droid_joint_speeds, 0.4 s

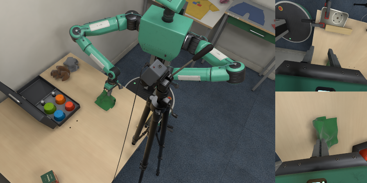R joints 81 47 -110 121 -124 71 3, 497 -199 83, 24 -4 -97, 96 -16 24, 3. L joints 119 40 -124 133 -83 55 -13, 413 127 246, 2 -18 -98, 99 -12 4, 43. Torso joints 622. Base. Camera 1292 260 1418, -56 -17 -81, -43 90 11

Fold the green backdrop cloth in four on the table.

[-0.10, -0.01, -0.11, 0.15, -0.33, 0.02, 0.26, 0.96, 0.01, 0.00, 0.00, 0.00, 0.01, 0.00, 0.00, 0.61, -0.003, 0.000, 0.000, 0.000]
